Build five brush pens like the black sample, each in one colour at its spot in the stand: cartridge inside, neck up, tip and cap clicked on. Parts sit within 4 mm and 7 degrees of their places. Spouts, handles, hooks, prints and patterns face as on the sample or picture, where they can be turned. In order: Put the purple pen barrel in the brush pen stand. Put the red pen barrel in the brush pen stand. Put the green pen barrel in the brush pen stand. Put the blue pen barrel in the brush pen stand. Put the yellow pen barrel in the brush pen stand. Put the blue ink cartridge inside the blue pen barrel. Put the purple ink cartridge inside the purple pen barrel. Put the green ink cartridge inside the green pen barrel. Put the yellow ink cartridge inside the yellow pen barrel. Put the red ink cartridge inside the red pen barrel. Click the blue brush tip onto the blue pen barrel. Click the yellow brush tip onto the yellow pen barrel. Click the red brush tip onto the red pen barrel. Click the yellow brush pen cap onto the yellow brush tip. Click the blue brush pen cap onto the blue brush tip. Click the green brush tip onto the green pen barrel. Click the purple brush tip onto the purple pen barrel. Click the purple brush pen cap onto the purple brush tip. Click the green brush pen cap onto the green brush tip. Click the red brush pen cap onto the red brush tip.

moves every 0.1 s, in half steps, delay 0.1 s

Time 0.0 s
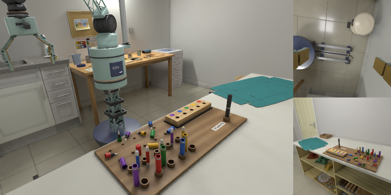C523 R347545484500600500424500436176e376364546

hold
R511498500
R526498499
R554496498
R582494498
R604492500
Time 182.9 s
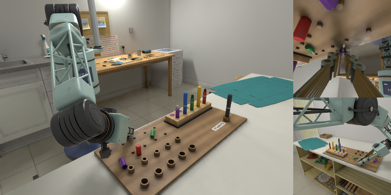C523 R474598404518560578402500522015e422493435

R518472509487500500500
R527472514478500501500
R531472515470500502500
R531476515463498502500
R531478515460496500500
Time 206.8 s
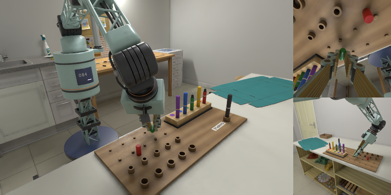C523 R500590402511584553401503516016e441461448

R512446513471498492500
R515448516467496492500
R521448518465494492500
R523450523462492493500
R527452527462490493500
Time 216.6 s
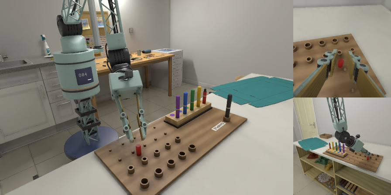C523 R486587381521564426404500472029e448419471

hold
hold
R500512500
R500528500
R500544500
R500550500
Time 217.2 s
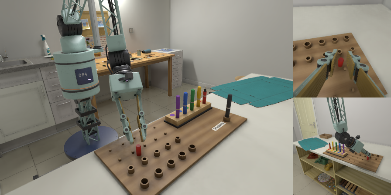C523 R486589381521565426404500472029e449421470

R500538500
R500522500
R500506500
hold
hold
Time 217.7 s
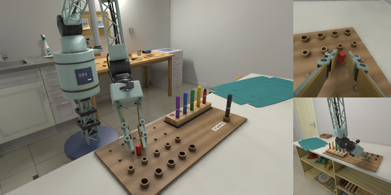C523 R486597381521564426404500473029e451429467

hold
R500500500500500500472
hold
hold
hold
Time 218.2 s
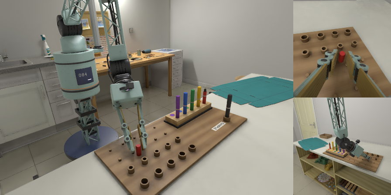C523 R486597381521564426404500472025e451429467

hold
hold
hold
hold
R500488500
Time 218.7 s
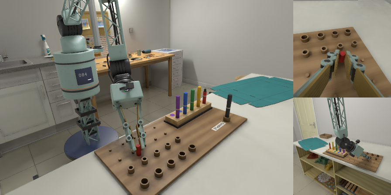C523 R486597381521564426404500472016e451429467

R501472503
R509444510500502500500
R520418520500504500500
R536408536502508501500
R549412547502512501500
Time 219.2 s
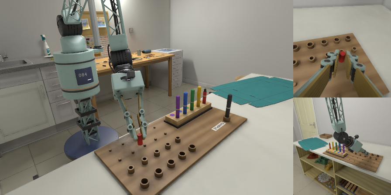C523 R488585384521564426404500474016e450420472

R561424556499514502500
R568434565499514502500
R572444571499512502500
R575452574499512502500
R577456575500512500500
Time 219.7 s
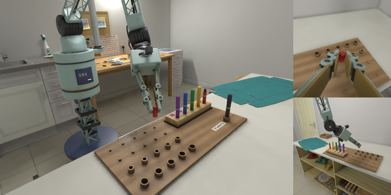C523 R504567399513564425401500483016e459404492

R578462577500514500500
R578468577500512500500
R580472578499512502500
R580476578499512502500
R580480578500512500500
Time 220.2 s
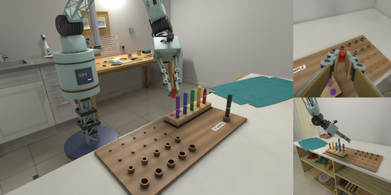C523 R524558419504564424400500494016e472400513

R580484580500512500500
R580486578500510500500
R582490579500510500500
R582494579500510500500
R581498581498512499500
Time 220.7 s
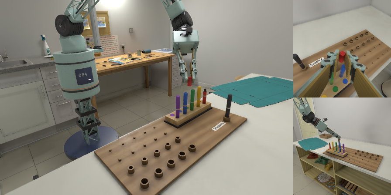C523 R545554439496565424400499505016e485403530

R581502581498510499500
R580510578498508499500
R575518574501506498500
R565526562501504498500
R548530545
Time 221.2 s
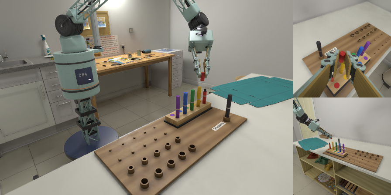C523 R565557460489565424401499514016e498413545

R526526522
R510516508499498497500
R500506500
R498504499
hold
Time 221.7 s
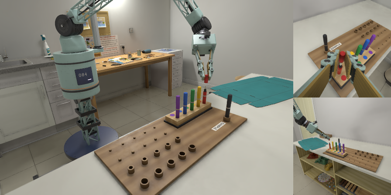C523 R570561464489564424401500514016e503419549

hold
R500510500
R500522500
R500532500
R500534500
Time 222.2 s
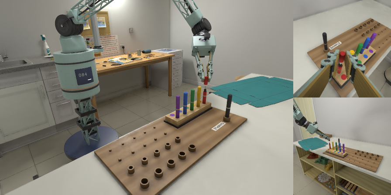C523 R570564464489564424401500514016e503421549

R500530500
R500526500
R500520500
R500518500
R500516500
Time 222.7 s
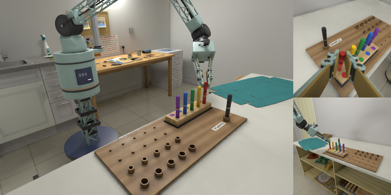C523 R570571464489564424401500514016e506426548

R500516500
R500516500502500501500
R500518500504500499500
R499526497506500500500
R497532497
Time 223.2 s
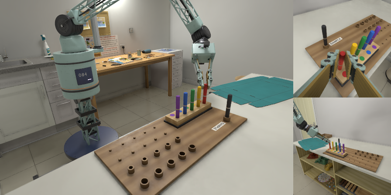C523 R570573464489564424401500514016e507428548

R497538497506500500500
R497540497508500501500
hold
R495540496
hold
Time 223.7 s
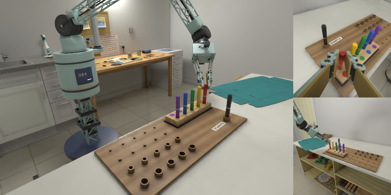C523 R570573464489565424401500514016e507428548

hold
R499514497504500499500
R498494499500500500500
R499490497
R501490498
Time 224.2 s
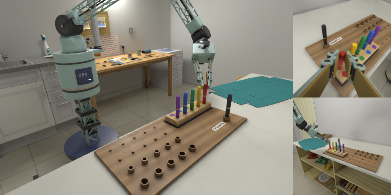C523 R570573464489564424401500514016e506428548

hold
hold
hold
hold
R499504502
R499508502
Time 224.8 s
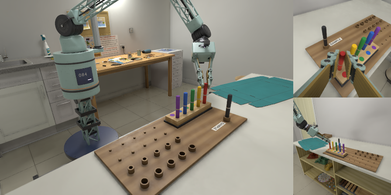C523 R570572464489564424401500514016e506427548

R500508500
hold
hold
hold
R500500500500500500512
hold
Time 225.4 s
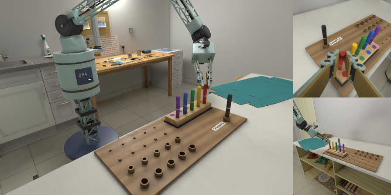C523 R570573464489564424401500514016e506428548

hold
hold
hold
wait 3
R500490500
R500476500
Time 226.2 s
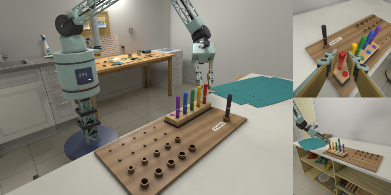C523 R570573464489564424401500514029e506428548

R501448503
R502424507
R503408522
R503408537
R506432547
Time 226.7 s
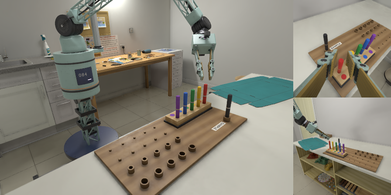C523 R570559466490564424401500514029e502417551

R507458545
R504488529
R502502511
R500508500
hold
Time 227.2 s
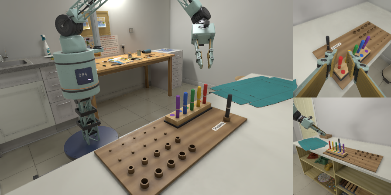C523 R571549475490565424401500514029e499410557

hold
hold
hold
hold
hold
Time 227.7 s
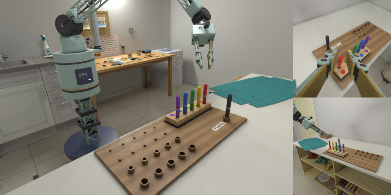C523 R571549475489564424401500514029e499411557

hold
hold
hold
hold
hold
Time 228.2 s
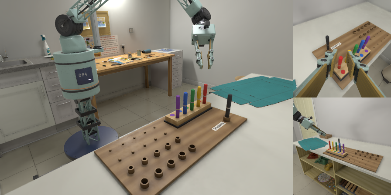C523 R571549475489564424401500514029e499411557

done
